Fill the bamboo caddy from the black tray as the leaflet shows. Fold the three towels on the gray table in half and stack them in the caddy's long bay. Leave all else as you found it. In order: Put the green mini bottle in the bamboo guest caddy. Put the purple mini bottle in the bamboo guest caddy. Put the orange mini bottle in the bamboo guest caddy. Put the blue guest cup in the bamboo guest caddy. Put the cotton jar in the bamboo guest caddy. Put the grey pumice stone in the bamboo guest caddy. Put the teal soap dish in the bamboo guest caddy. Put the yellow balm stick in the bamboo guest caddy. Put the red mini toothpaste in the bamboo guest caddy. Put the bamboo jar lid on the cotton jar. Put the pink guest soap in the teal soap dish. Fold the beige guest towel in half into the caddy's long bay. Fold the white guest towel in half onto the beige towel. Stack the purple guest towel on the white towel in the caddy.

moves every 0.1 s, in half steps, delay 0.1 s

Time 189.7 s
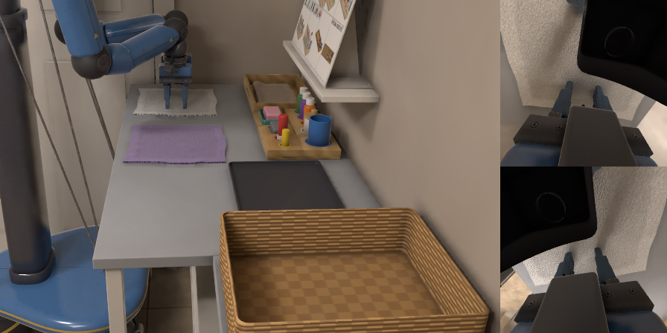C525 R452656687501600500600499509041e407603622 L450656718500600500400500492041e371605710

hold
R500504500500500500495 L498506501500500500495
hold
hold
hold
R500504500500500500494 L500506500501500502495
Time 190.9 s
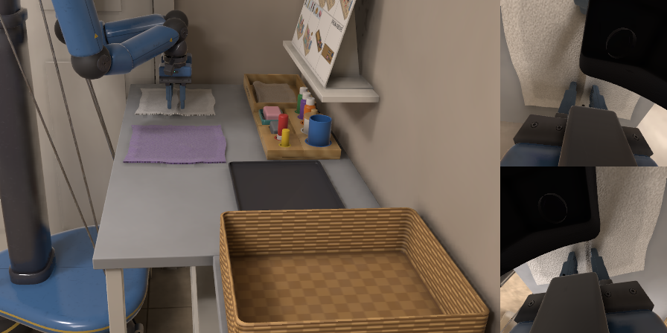C525 R452656687500600499600500509028e407603622 L450656718500600500400500492028e371605710

hold
R500504500500500500494 L500504500500500500495
hold
hold
hold
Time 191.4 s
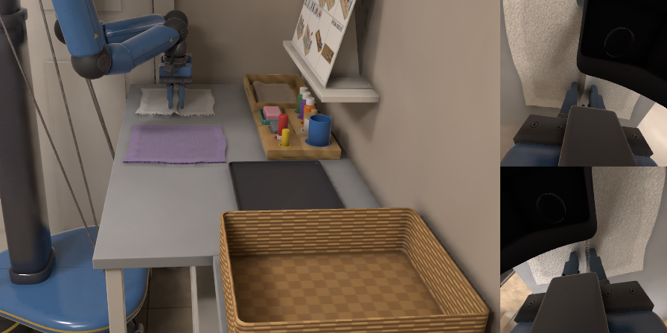C525 R452656687500600500600500509023e407603622 L450656718500600500400500492024e370604711

R500504500500500500495 L498506501500500500495
hold
hold
hold
R502504499500500500495 L500506500500500503494
hold
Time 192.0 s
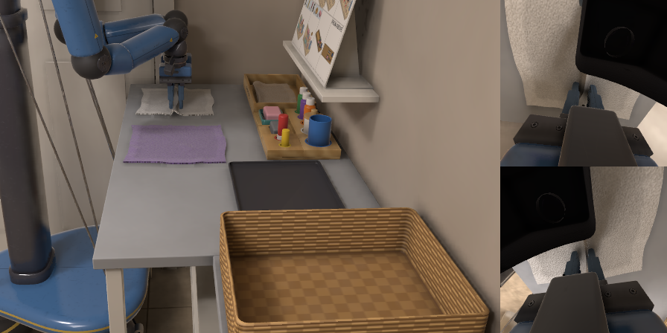C525 R452656687500600500600500509014e407603622 L450656718500600500400500492015e371605710

L500506500500500500500
hold
R500504500498500501495 L498506501500500500496
hold
L498506501500500500497
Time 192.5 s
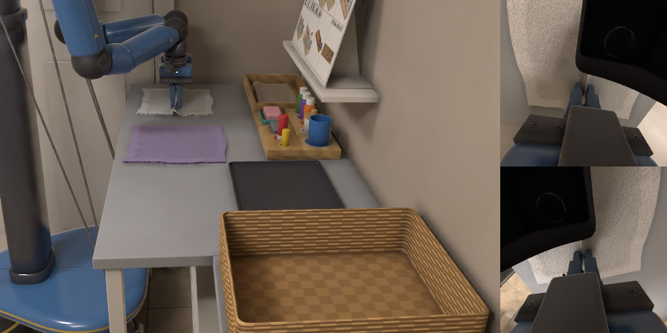C525 R452656687500600500600500509010e407603622 L450656718500600500400500492011e370604710

hold
R499504498500500500497 L500506500500500503497
hold
hold
hold
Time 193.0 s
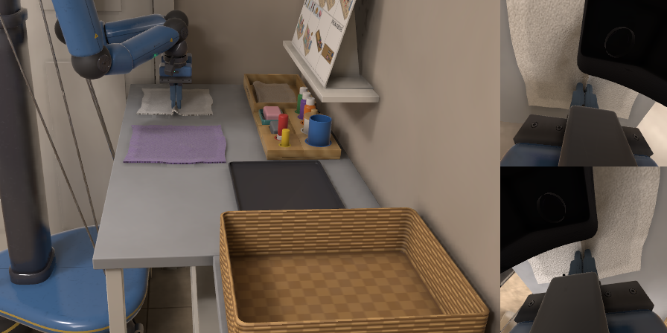C525 R452656687500600500600500509006e407603622 L450656718499600500400499492005e371605711

hold
R500504500500500500490 L498504501500500500490
hold
R499504498
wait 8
R499492498498500501500 L498492501
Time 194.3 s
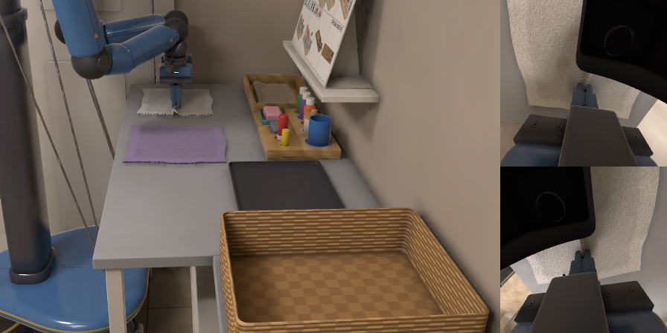C525 R452656687501600500600499509004e407603621 L450656718500600500400500492005e371605710

R499478498 L498478501
R500460500 L500460500
R500446500 L500446500500498497500
R501440502501500494500 L500442500502498493500
R504442502500500487500 L503444500501500489500
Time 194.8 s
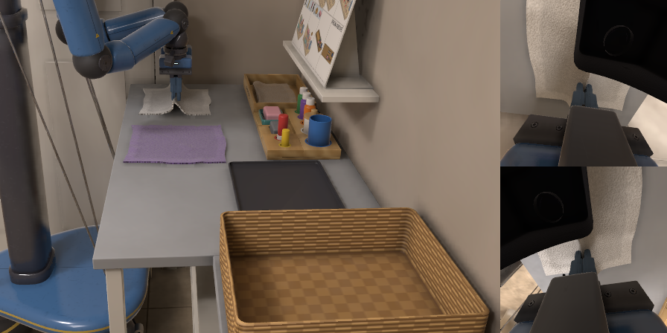C525 R452646687501600500600499509004e407603623 L450646718501600500400501491005e371605711

R504448502500500482500 L504446502502500483500
R507450502501500479500 L505450503501500479500
R510452502502500477500 L510454502502500477500
R513456503502500477500 L514456504502500477500
R521460503501500476500 L522458505502500477500
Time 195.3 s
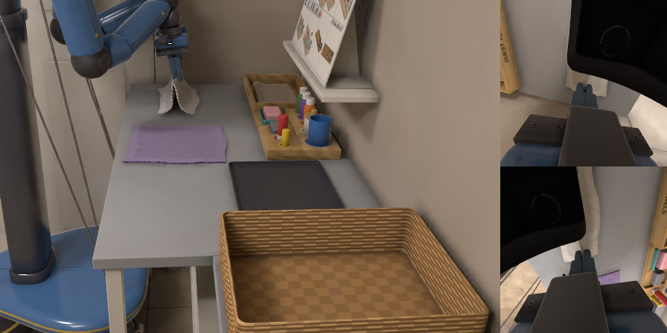C525 R454632688519598501598481508004e405603623 L452632718519598502402519491004e366604710

R528462506501500476500 L529462504502500477500
R534464506502500477500 L534464506504500476500
R535466508502500477500 L534466506502500477500
R531470506502500480500 L529470504501500479500
R524474504502500483500 L525474505502500483500
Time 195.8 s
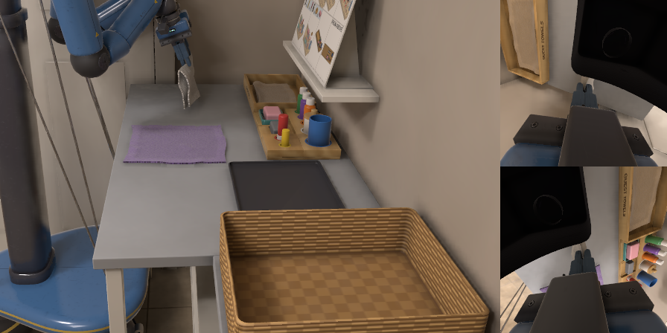C525 R463622689539592503592461508004e405603624 L460622720539592504408539492004e366604710

R518482503500500487500 L518480503503500487500
R511488501501500492500 L511488501501500492500
R506494501 L506494501501500494500
R502498499500500497500
hold
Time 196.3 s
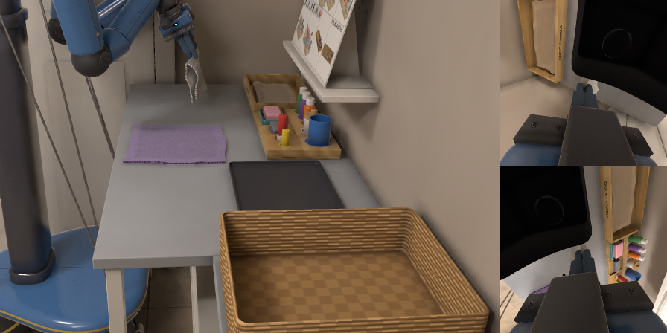C525 R466618690546589504588454508004e406603625 L463618721547588505412547492004e366604710

R500500500
hold
hold
hold
hold
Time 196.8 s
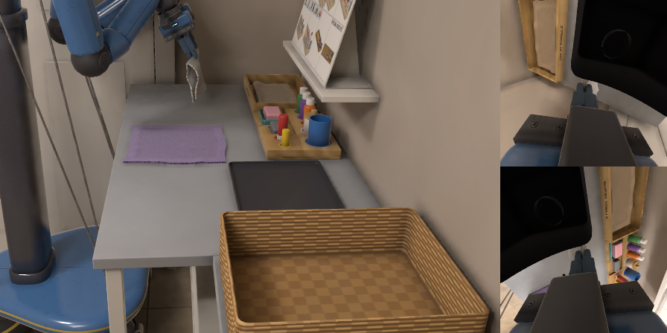C525 R466618690547588504588453508004e405603625 L463618721547588505412547492004e366604710

hold
hold
hold
hold
hold
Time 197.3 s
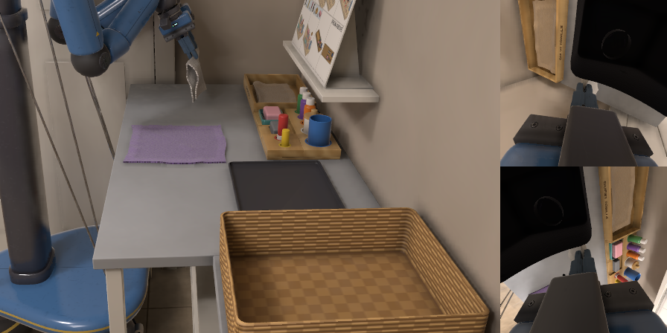C525 R466618690547588504588453508004e405603625 L463618721547588505412547492004e366604710

hold
hold
hold
hold
hold
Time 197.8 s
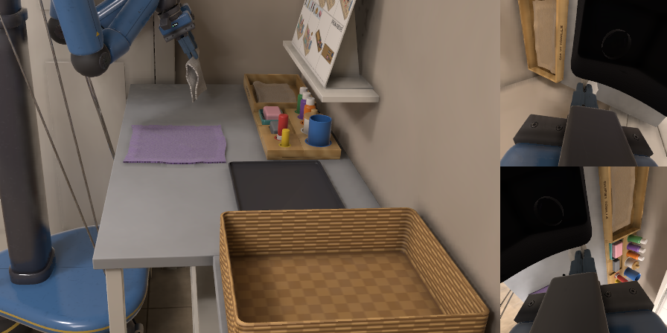C525 R466618690547588504588453508004e405603625 L463618721547588505412547492004e366604710

hold
hold
hold
hold
hold
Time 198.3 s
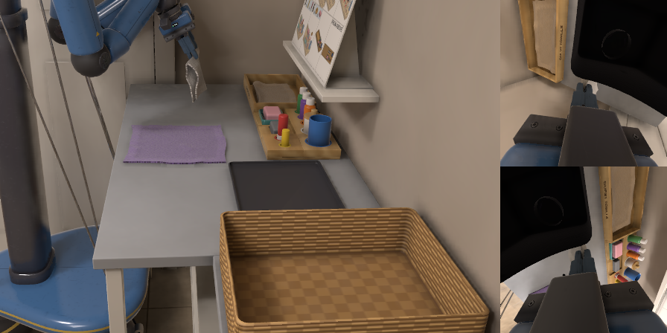C525 R466618690547588504588453508004e405603625 L463618721547588505412547492004e366604710

hold
hold
hold
hold
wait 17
R517494504501500494500 L517494504501500494500
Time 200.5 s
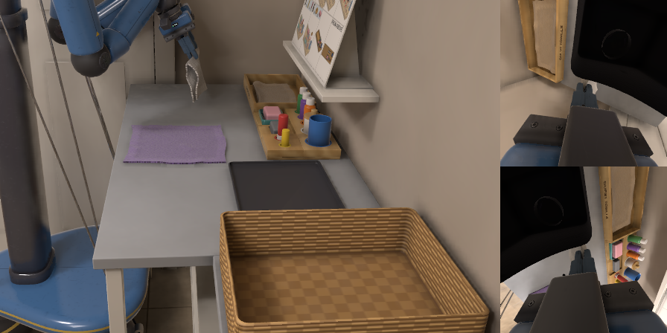C525 R466618690547588504588453508004e405603625 L463618721547588505412547492004e366604710

R535488508500500487500 L536488509500500487500
R556484511502500480500 L557482513502500480500
R572478516502498475500 L571478517502500475500
R578474519503498472500 L576476517503500472500
R576476517504500473500 L578476516501500473500
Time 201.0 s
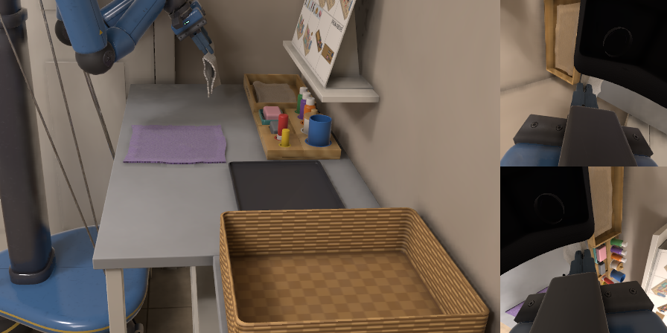C525 R482614693562578505578438508004e409601628 L479614724562578506422562493004e373605710

R578482516504500476500 L578482516502500477500
R578486516502500480500 L575486516502500480500
R577490515502500483500 L577490515502500483500
R578494513502500483500 L577494515503500485500
R578496513501500486500 L577496515501500486500
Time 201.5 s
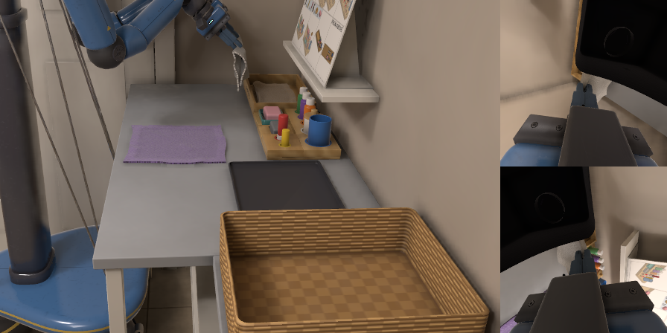C525 R504610698575566506566425506004e415599633 L501610729574566507434575494004e386606712

R577498512503500487500 L577498512501500486500
R576502510501498489500 L576502510501500489500
R574508509500500490500 L574508509501500492500
R576510507501500492500 L573512507501500492500
R576514507502500493500 L572514506501500492500
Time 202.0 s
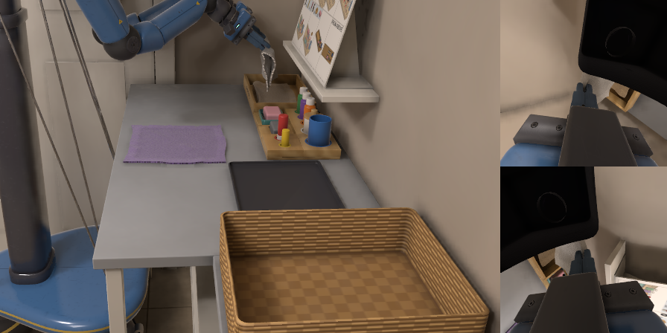C525 R525612701580559507559419506004e425593638 L522612731580559507441581495004e401604715

R573520507 L572518506
R569524505 L569524505
R558524504 L557526503
R542524504 L543526501
R527522501 L527522501
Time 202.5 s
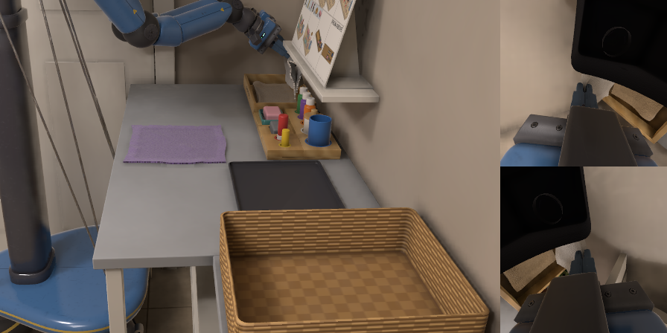C525 R542618702581558507558418505004e436586643 L540619733581558507443582495004e414601716

R516516500 L516516500
R507508502 L507506499
hold
R499500498
hold
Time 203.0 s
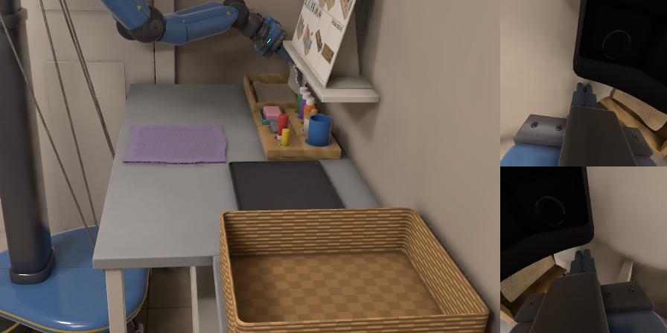C525 R545621702581558507558418505004e438584644 L542621733582557507443582495004e416600717

hold
hold
hold
hold
R500498500 L500500500
hold
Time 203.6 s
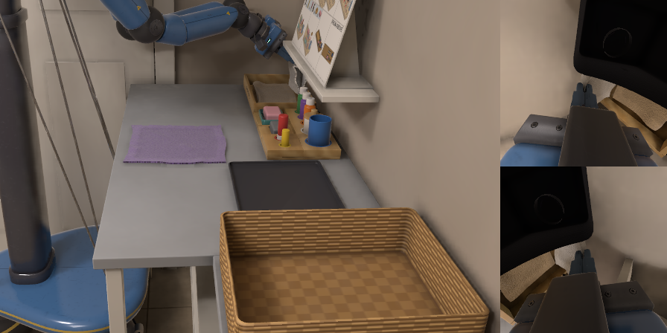C525 R545621702581558507558418505004e438584644 L542621733581558507443582495004e416600717

hold
hold
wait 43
R503504500 L501504502
R506510501 L504510502
R507512499500500497500 L507514502
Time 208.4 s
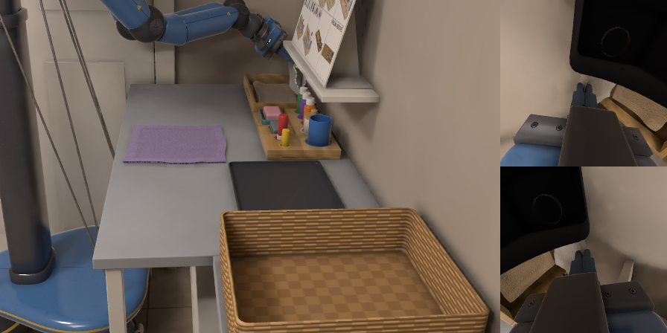C525 R545622702581558507558418505004e439584644 L542622733581558507443582495004e416600717

R507512499 L506512501
R499512498 L500512500
R492514499500500500500 L493514498
R483518498499500506500 L483518498501498504500
R476520496499500511500 L475520498500498510500
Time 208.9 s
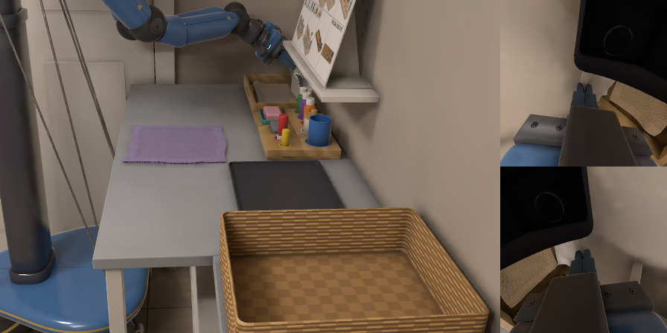C525 R544626702581559507559419505004e438584644 L541627733580559508441581495004e415600716

R472520497499500511500 L472520497497500513500
R472522497497500513500 L472522497499500514500
R472522497499500514500 L473522499499500514500
R473522499499500514500 L473522499499500514500
R475524498499500514500 L473522499499500514500
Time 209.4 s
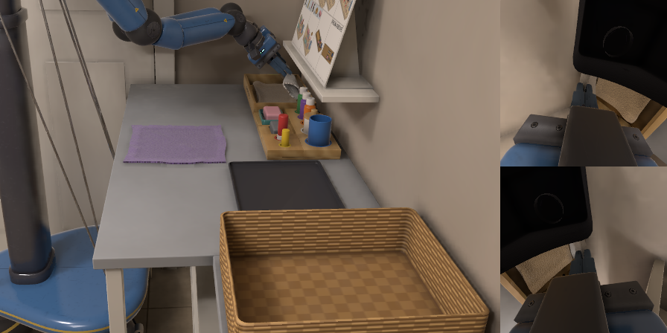C525 R537632701574567506567426506004e436586643 L535632732573568507433574494004e413601716

R475524498498500517500 L475524498499500514500
R475524498498500517500 L476524496498500517500
R476524496500500516500 L475524498498500517500
R476524496500500516500 L476524499500500516500
R476522496498500517500 L476524499498500517500
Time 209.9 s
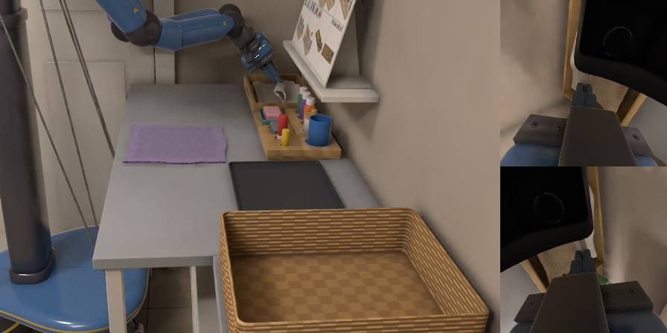C525 R530639701562578506578438507004e435587643 L527639732562578506422562493004e412601716

R477520498497500518500 L477520498498500517500
R480516498497500518500 L480514498500500518500
R480512498498500520500 L482512497498500520500
R482512497500500518500 L483512498498500520500
R482512497500500518500 L480514498498500520500
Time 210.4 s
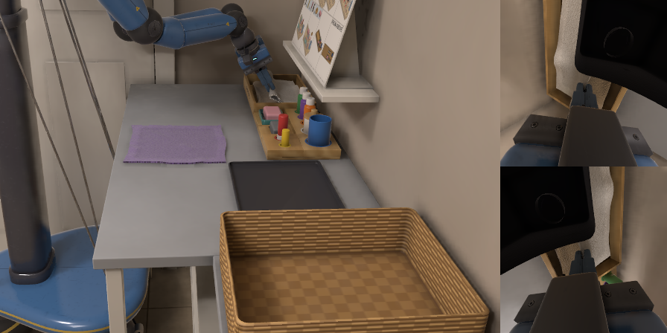C525 R524644700548588504587452508004e438585644 L521644731548588504413548492004e415601716

R480512498498500520500 L480512498498500520500
R486510499497500518500 L484510500498500517500
R489508499498500517500 L490510500498500517500
R490510498498500517500 L492510499498500517500
R492510499498500517500 L492510499500500518500
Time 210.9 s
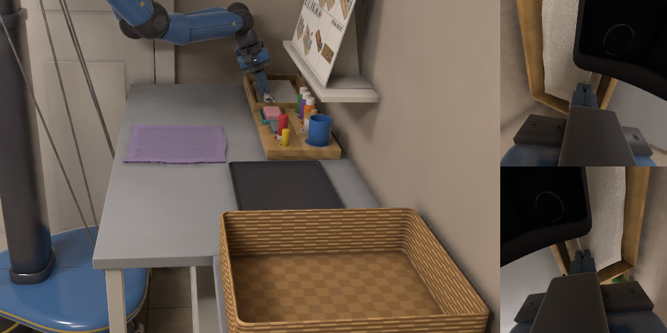C525 R520647700533594503594467509004e442581646 L518647731533594503406533491004e420599717

R492510499498500517500 L489510499500500518500
R490508498498500517500 L492508499498500517500
R493504498499500511500 L494504499
hold
L497500500
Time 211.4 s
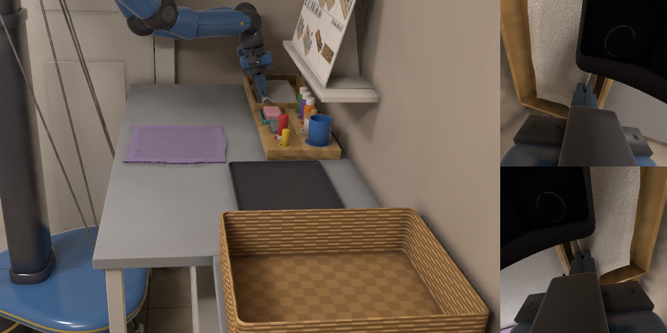C525 R519649700522597502597478509004e446576648 L516649731523597502403523491004e424597718

hold
hold
R500500500
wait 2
R497498500 L496500501
R494498499500502500500 L494500499
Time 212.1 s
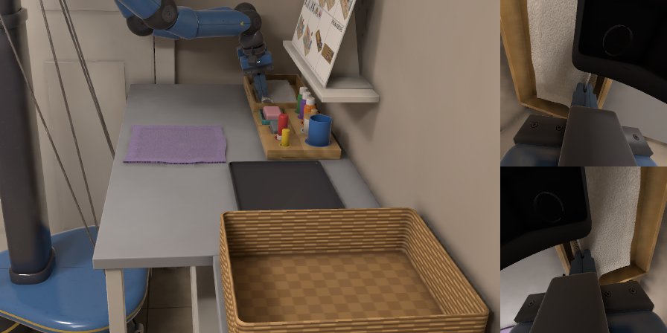C525 R519649700523597502597477509004e446576648 L516649731523597502403523491004e423597718

R492500499 L494498499500500503500
R492500499 L494498499
hold
L497500500
hold
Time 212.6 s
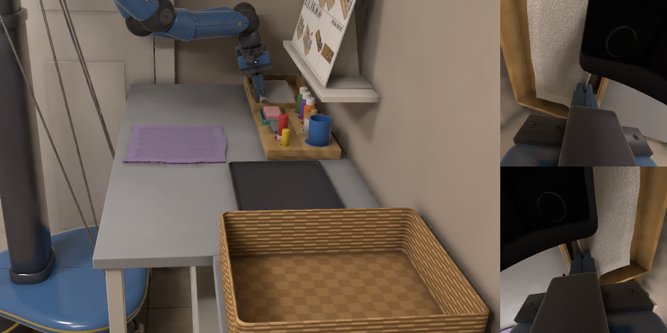C525 R517649700523597502597477508004e444578647 L515649731522598502403522491004e423597718

hold
R500498500500500500512 L500498500500500500512
L503496500500500497500
hold
R500498500501500502500
hold
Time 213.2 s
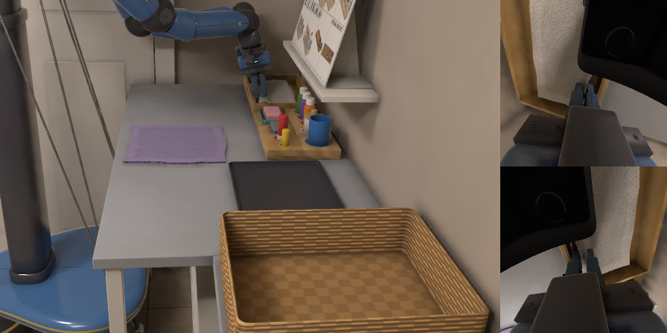C525 R518649700523597502597477508016e445578647 L515649731523597502403523491016e422597717

hold
R500494500 L500494500
R500488500 L500488500
R500486500 L500486500
R500484500500500500506 L500484500500500500506
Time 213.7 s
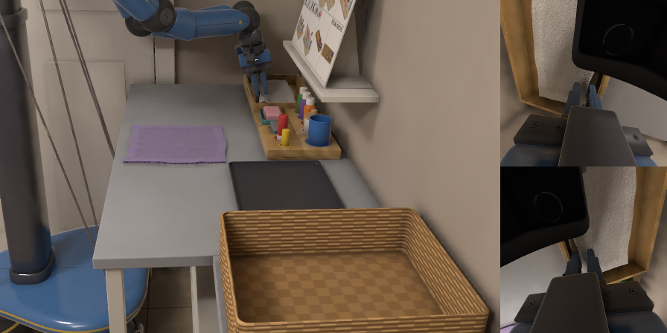C525 R518647700522597502597477508016e444578647 L515647731523597502403523491016e423597718

R500472500 L500470500
R499456498500500500516 L500454500500500500516
R490446498499500498500 L492446499
R483448498500500497500 L483448498500500497500
R487466500500500497500 L486468499
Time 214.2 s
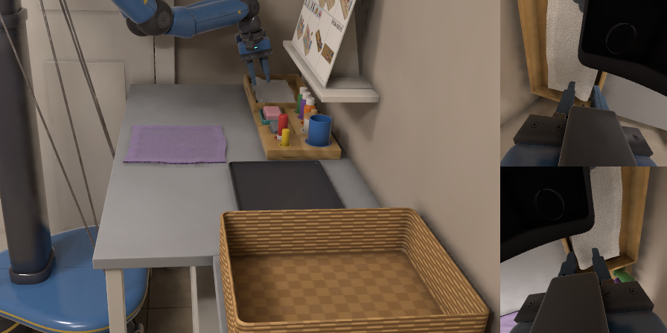C525 R516635700524597503597476508032e442581646 L513635731524597502403524491032e422597718

hold
L500500500
hold
hold
hold
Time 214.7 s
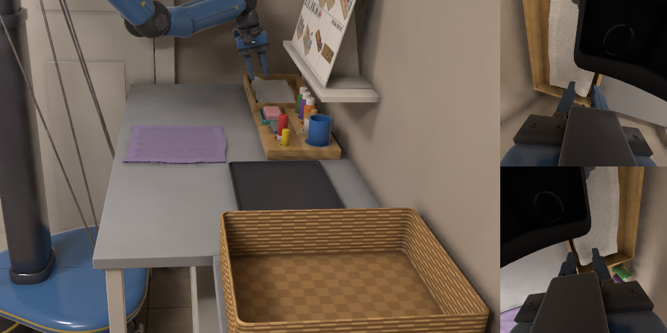C525 R516634700524597502597476508032e441581646 L513634731524597502403524491032e422598718

hold
hold
hold
L500498500
hold
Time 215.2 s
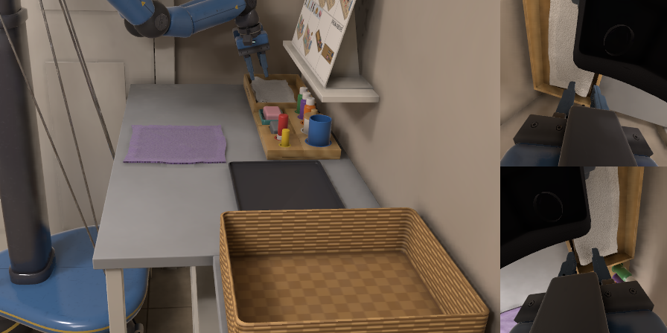C525 R516634700524597502597476508032e441581646 L513634730524597502403524491032e422597718

hold
hold
R481498487 L480498491500500500503
R461496475500500497506 L458498480500500497506
R438496463 L438496468
R422494453500500497510 L420492460500502497510
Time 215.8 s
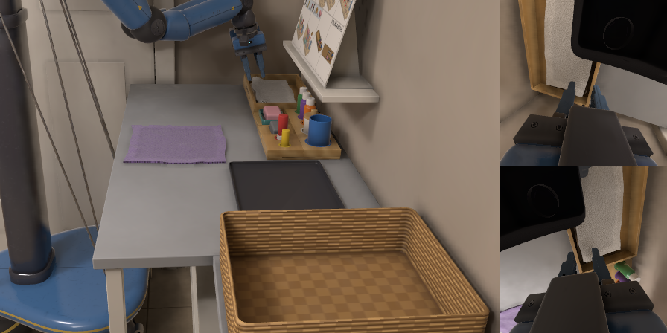C525 R510633696525597502596475508032e434589640 L507633728525597502404525491033e414601716

R417494446500500497500 L415494451500502497500
R420496441 L421498446500500497500
R434502430 L435502434
R447506420498500501504 L446506422500500503504
R453508414 L453508414
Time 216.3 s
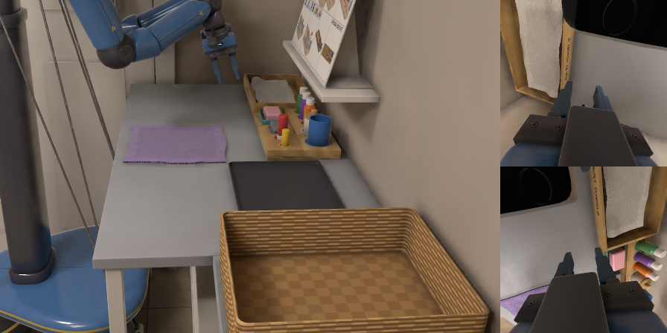C525 R490632679527596503596473508046e416601624 L486633712528596503404528492046e394605711

R456508412500500503500 L457506413500500503500
R456508412498500504500 L457506413498500504500
R456506412498500504504 L454508413497500503504
R458508411 L458508411497500503500
R460510411500500503500 L462508412498500504500
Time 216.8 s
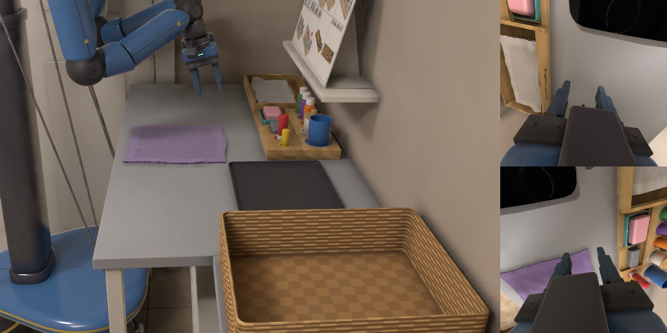C525 R477634654525597503597475509050e400605608 L474635688525597502404525491050e388606711

R465510410499500506500 L468510410499500506500
R471512408498500507500 L471512408498502507500
R473514408498500507500 L473512408498502507500
R475512407498500507500 L475514407499500508500
R474512405498500507500 L476514405499500508500
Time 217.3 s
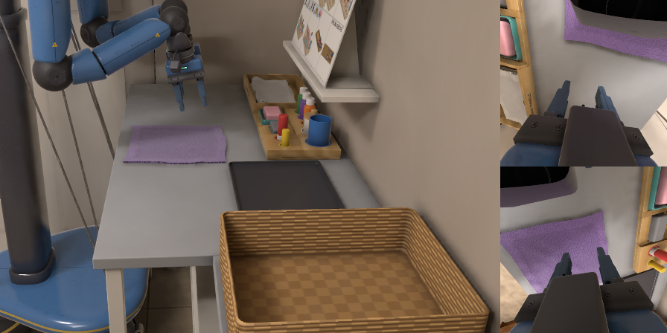C525 R468638629519598502598480509050e385605601 L465638663520598502402520492050e393605705

R476514408498500507500 L478514407498500507500
R482514419498500507500 L481512420498500507500
R487512433498500507500 L485510435498500507500
R490508454 L490506454498500507500
R493504469497502503500 L495504468
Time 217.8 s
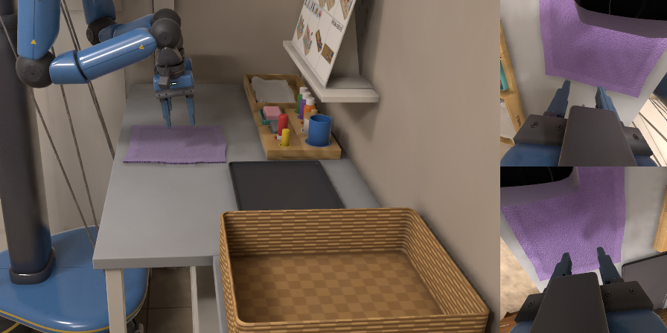C525 R463641607513599502599487509050e378604604 L460641641514599502401514491050e399603696

R497502484 L497502484
hold
R500500500500500500500
hold
hold
hold
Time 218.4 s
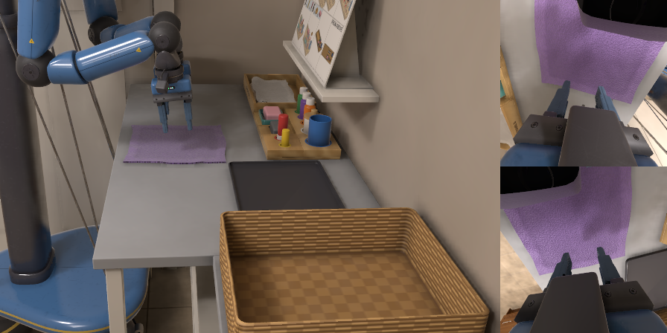C525 R462642604512599501599488509050e378604605 L459642638512599501401512491050e400603695

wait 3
R499506498500500503500 L499506498500500503500
R497514497499500508500 L497514497499500508500
R498524494499500514500 L498524494497500513500
R496532493499500514500 L498532494499500514500
R496532495499500511500 L498534494500500513500
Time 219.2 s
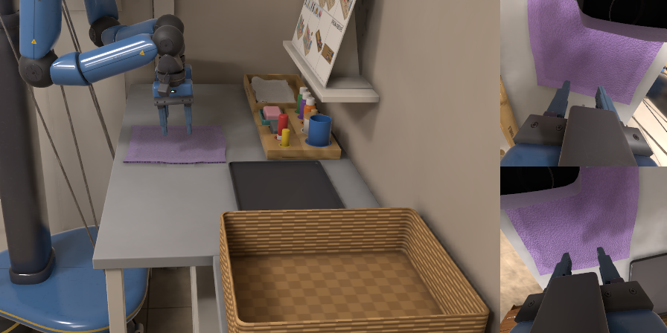C525 R462646603505600500599495509050e381605605 L459646637506600500401505491050e402602694

R496528498499500508500 L499528496499500508500
R499520498 L497520497
R499514498 L497516500498500501500
R497516500 L498518501
R498520501 L500520500
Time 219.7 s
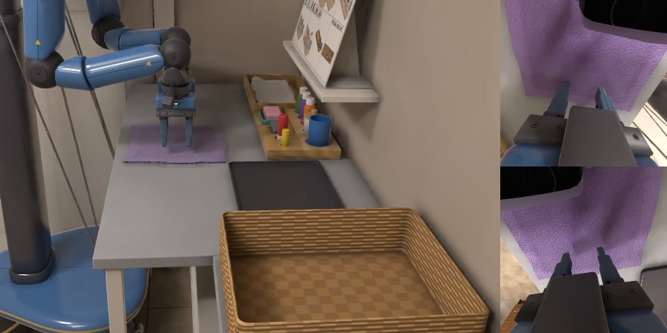C525 R461652602500600500600500509050e382605605 L458653636500600500400500491050e403602693

R500518500 L500516500
R500512500 L500512500
R500508500 L500510500
R500508500 L498508501
R500506500 L498506501
